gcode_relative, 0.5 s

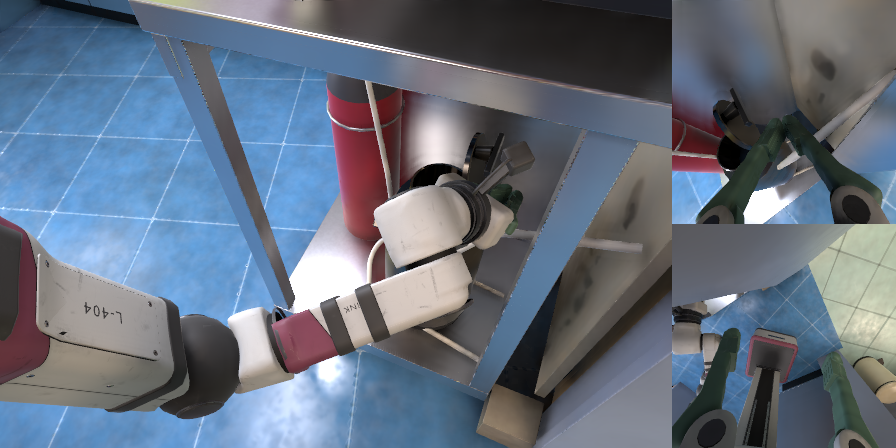R 543 24 901, 0 0 -100, 0 -100 0, 100. L 552 338 600, 77 31 -56, 37 -93 0, 0. Camera 264 43 1085, 13 57 -81, 94 -33 -9

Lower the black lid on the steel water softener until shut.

T1 G91 G1 X0.0 Y-0.1 Z0.0
T2 G91 G1 X36.1 Y38.7 Z-6.3 A0.2 B-1.2 C0.1 S0.9
